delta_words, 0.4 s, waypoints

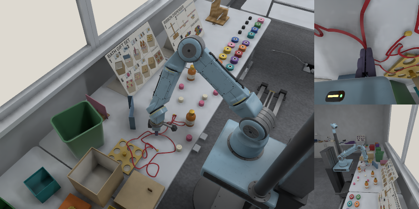R 3 1061 709, 0 100 0, -11 0 -99, 0. Base. Camera 1093, 0 76 65, 100 -1 0

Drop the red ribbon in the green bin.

R left 2 up 160 away 4 tipaway 1 tipleft 1 close 1
